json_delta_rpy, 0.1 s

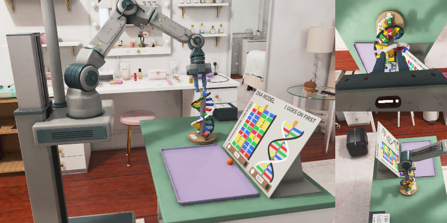R 589 71 992, 5 -30 -95, 99 15 1, 26. Base. Camera 259 -1268 1319, 12 95 -30, 99 -13 -2

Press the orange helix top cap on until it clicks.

{"arm": {"position": {"x": 0.2, "y": -0.6, "z": 15.0}}}
